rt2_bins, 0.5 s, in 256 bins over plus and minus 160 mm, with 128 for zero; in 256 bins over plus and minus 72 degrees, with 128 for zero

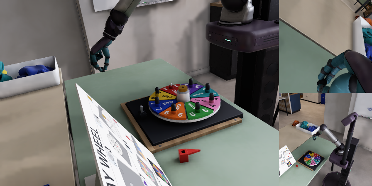R 627 -171 108, 1 0 -100, 100 -9 1, 6, tips 16 35 124, 24 56 125, 6 57 125, -10 43 56, -22 42 51. Base. Camera 758 813 448, -25 -86 -45, -93 34 -12

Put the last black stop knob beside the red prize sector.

0 65 203 137 127 128 154 255 128 128 128 128 128 128 128 128 128 128 128 128 128 128 128 128 128 128
